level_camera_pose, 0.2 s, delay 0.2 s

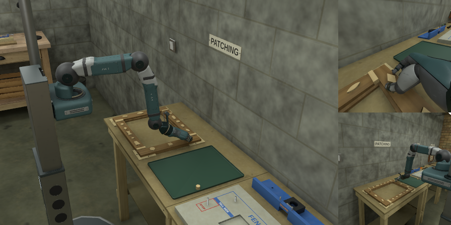R 104 1034 1695, 37 71 60, 84 3 -55, 21, tips 15 22 124, 16 72 125, 7 44 74. Base. Camera 1073, 0 46 89, 100 0 0
R526759674537571560584503445021t500500500i500500500m500500500 B500500500

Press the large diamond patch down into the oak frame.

R523755676538569562585501447022t500499500i500501500
